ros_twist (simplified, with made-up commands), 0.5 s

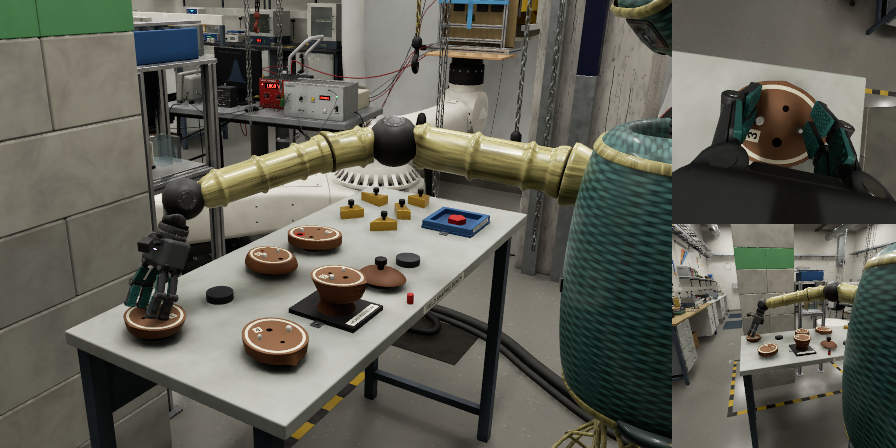R 989 147 68, 18 42 -89, 92 -40 0, 65. Base. Camera 228 1158 686, 31 -89 -34, -94 -33 1

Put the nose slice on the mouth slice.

twist: {linear: {x: -0.013, y: -0.010, z: 0.030}, angular: {x: 0.00, y: 0.00, z: -0.07}}
gripper: {position: 0.055}
cmd_vel: {linear: {x: 0.000, y: 0.000}, angular: {z: 0.000}}
